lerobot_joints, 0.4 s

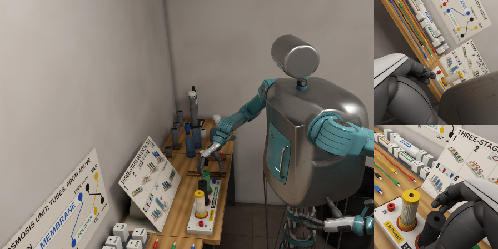R joints 5 53 -29 136 30 -60 62, 359 -165 189, -1 43 -90, 100 3 0, 73, tips 15 3 125, 24 90 125, 6 91 125. L joints -66 -13 37 121 118 -82 -12, 63 202 218, 24 -97 3, -91 -22 34, 96, tips 15 12 123, 21 -106 124, 4 -106 125. Torso joints 419. Base. Camera 588 1044 1017, -10 -90 -42, -98 15 -9
{"right_j1.pos": 4.9, "right_j2.pos": 52.6, "right_j3.pos": -29.1, "right_j4.pos": 135.8, "right_j5.pos": 29.8, "right_j6.pos": -59.6, "right_j7.pos": 61.9, "right_grip.pos": 76, "right_thumb_x.pos": 14.9, "right_thumb_y.pos": 2.9, "right_thumb_z.pos": 124.6, "right_index_x.pos": 24.2, "right_index_y.pos": 90.5, "right_index_z.pos": 125.4, "right_middle_x.pos": 6.0, "right_middle_y.pos": 91.5, "right_middle_z.pos": 125.2, "left_j1.pos": -66.4, "left_j2.pos": -12.9, "left_j3.pos": 37.4, "left_j4.pos": 121.1, "left_j5.pos": 118.4, "left_j6.pos": -82.1, "left_j7.pos": -12.1, "left_grip.pos": 100, "left_thumb_x.pos": 15.2, "left_thumb_y.pos": 12.0, "left_thumb_z.pos": 123.1, "left_index_x.pos": 21.2, "left_index_y.pos": -105.7, "left_index_z.pos": 124.2, "left_middle_x.pos": 4.1, "left_middle_y.pos": -106.2, "left_middle_z.pos": 125.3, "t1.pos": 419.4, "forward.pos": 0.0, "left.pos": 0.0, "turn_left.pos": 0.0}

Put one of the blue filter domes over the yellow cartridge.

{"right_j1.pos": -14.5, "right_j2.pos": 76.1, "right_j3.pos": -13.1, "right_j4.pos": 135.1, "right_j5.pos": 33.1, "right_j6.pos": -42.4, "right_j7.pos": 71.6, "right_grip.pos": 76, "right_thumb_x.pos": 14.9, "right_thumb_y.pos": 2.8, "right_thumb_z.pos": 124.6, "right_index_x.pos": 24.2, "right_index_y.pos": 90.5, "right_index_z.pos": 125.4, "right_middle_x.pos": 6.0, "right_middle_y.pos": 91.1, "right_middle_z.pos": 125.2, "left_j1.pos": -66.4, "left_j2.pos": -12.9, "left_j3.pos": 37.5, "left_j4.pos": 121.1, "left_j5.pos": 118.4, "left_j6.pos": -82.1, "left_j7.pos": -12.1, "left_grip.pos": 100, "left_thumb_x.pos": 15.1, "left_thumb_y.pos": 11.9, "left_thumb_z.pos": 123.1, "left_index_x.pos": 21.2, "left_index_y.pos": -105.6, "left_index_z.pos": 124.3, "left_middle_x.pos": 4.1, "left_middle_y.pos": -106.1, "left_middle_z.pos": 125.3, "t1.pos": 419.3, "forward.pos": 0.0, "left.pos": 0.0, "turn_left.pos": 0.0}
